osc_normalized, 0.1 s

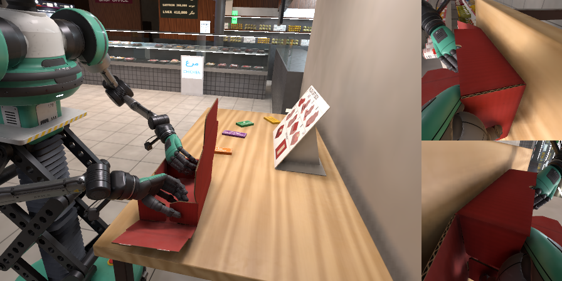R 479 -117 45, 85 0 -53, -6 99 -10, 24, tips 15 25 124, 21 64 125, 4 64 125, -12 64 122, -27 67 109. L 458 108 38, 79 4 -61, -5 100 0, 4, tips 17 -38 124, 21 -56 124, 4 -57 124, -12 -57 121, -27 -57 109. Base. Camera 649 -660 487, -15 91 -39, 98 18 4

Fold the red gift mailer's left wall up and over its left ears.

[-0.031, -0.002, 0.066, 0.003, 0.127, -0.006, 0.54, 0.000, 0.000, 0.000, 0.000, 0.000, 0.000, 0.000, 0.000, 0.000, 0.000, 0.000, 0.000, 0.000, 0.000, 0.000, 0.000, 0.000, 0.000, 0.000, 0.000, 0.000, 1.00, 0.000, 0.000, 0.000, 0.000, 0.000, 0.000, 0.000, 0.000, 0.000, 0.000, 0.000, 0.000, 0.000, 0.000, 0.000, 0.000, 0.000, 0.000]
